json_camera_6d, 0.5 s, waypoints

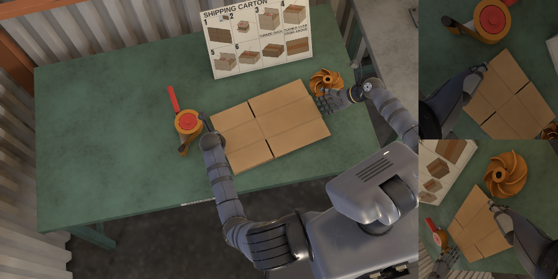R 398 -132 1702, -91 36 20, 17 -11 98, 28, tips 56 104 74, 26 141 100, 5 153 102, -18 145 97, -39 121 87. L 96 -19 1717, 78 -25 58, 50 -30 -81, 28, tips 55 -104 74, 26 -141 100, 4 -153 102, -18 -145 97, -40 -121 87. Base. Camera 1674, -12 -37 -92
{"right": {"position": [0.398, -0.132, 1.702], "rotation": [-0.373, -0.927, -0.041, 0.167, -0.111, 0.980], "gripper": 0.028, "thumb": [0.056, 0.104, 0.074], "index": [0.026, 0.141, 0.100], "middle": [0.005, 0.153, 0.102], "ring": [-0.018, 0.145, 0.097], "little": [-0.039, 0.121, 0.087]}, "left": {"position": [0.096, -0.019, 1.717], "rotation": [-0.380, -0.919, 0.107, 0.502, -0.302, -0.810], "gripper": 0.028, "thumb": [0.055, -0.104, 0.074], "index": [0.026, -0.141, 0.100], "middle": [0.004, -0.153, 0.102], "ring": [-0.018, -0.145, 0.097], "little": [-0.040, -0.121, 0.087]}, "base": [0.000, 0.000, 0.000]}

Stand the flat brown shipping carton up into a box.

{"right": {"position": [0.398, -0.130, 1.707], "rotation": [-0.373, -0.927, -0.040, 0.170, -0.111, 0.979], "gripper": 0.028, "thumb": [0.056, 0.104, 0.074], "index": [0.027, 0.144, 0.097], "middle": [0.004, 0.153, 0.102], "ring": [-0.018, 0.145, 0.097], "little": [-0.040, 0.123, 0.085]}, "left": {"position": [0.098, -0.018, 1.722], "rotation": [-0.380, -0.919, 0.108, 0.503, -0.303, -0.809], "gripper": 0.028, "thumb": [0.056, -0.103, 0.074], "index": [0.027, -0.143, 0.097], "middle": [0.004, -0.154, 0.102], "ring": [-0.018, -0.145, 0.097], "little": [-0.040, -0.124, 0.084]}, "base": [0.000, 0.000, 0.001]}
